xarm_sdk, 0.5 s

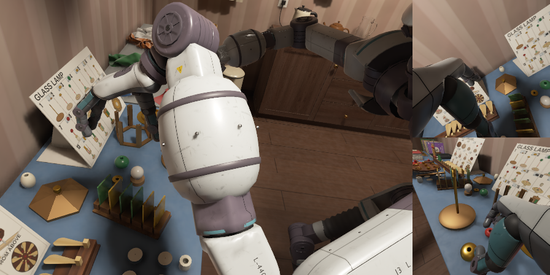R 639 -364 839, -23 36 -90, 80 59 3, 29, tips 24 24 133, 25 92 135, 8 54 93. L 769 127 1112, 0 0 -100, -100 0 0, 119, tips 22 14 152, 30 -130 154, 6 -130 154. Base. Camera 618 588 1481, -4 -79 -61, -99 -5 14
right.set_servo_cartesian([639.4, -364.1, 839.3, 177.9, -25.5, 127.4])
right.set_gripper_position(208)
right.move_thumb(24.0, 23.9, 133.0)
right.move_index(24.6, 92.4, 135.1)
right.move_middle(8.5, 54.4, 93.3)
left.set_servo_cartesian([769.4, 126.7, 1112.2, -180.0, 0.0, -90.0])
left.set_gripper_position(850)
left.move_thumb(21.6, 13.6, 151.9)
left.move_index(29.9, -129.6, 153.6)
left.move_middle(5.8, -130.2, 154.5)
base.move(0.0, 0.0, 0.0)

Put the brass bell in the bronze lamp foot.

right.set_servo_cartesian([640.3, -363.8, 794.8, 177.7, -25.3, 127.3])
right.set_gripper_position(212)
right.move_thumb(23.7, 23.5, 132.8)
right.move_index(24.2, 92.6, 134.4)
right.move_middle(8.4, 54.4, 92.7)
left.set_servo_cartesian([769.3, 126.7, 1112.3, -180.0, 0.0, -90.0])
base.move(0.0, -0.1, 0.0)
